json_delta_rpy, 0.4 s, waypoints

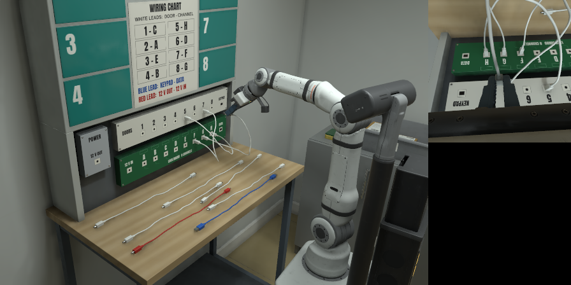R 564 -120 247, 68 0 -74, 0 100 0, 11. Base. Camera -236 1134 774, 52 -75 -41, -81 -58 2

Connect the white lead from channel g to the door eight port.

{"arm": {"position": {"x": 64.4, "y": -36.0, "z": -11.3}, "rotation": {"roll": -0.3, "pitch": -0.4, "yaw": -4.0}, "grip": 0.00}, "base": {"forward": -0.1, "left": 0.0, "turn_left": 0.0}}
